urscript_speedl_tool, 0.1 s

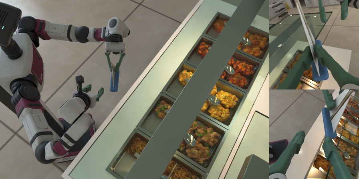R -175 832 458, 22 64 73, 96 0 -29, 40. L -99 842 570, -4 32 -95, -100 1 4, 0. Camera 954, -1 87 48, 100 1 0

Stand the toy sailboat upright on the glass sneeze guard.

speedl(in_tool([0.000, 0.000, 0.000, 0.00, 0.00, 0.00]), a=5) # right
rq_move(153) # right
speedl(in_tool([-0.016, 0.098, -0.009, -0.46, 0.01, 0.17]), a=5) # left
rq_move(255) # left
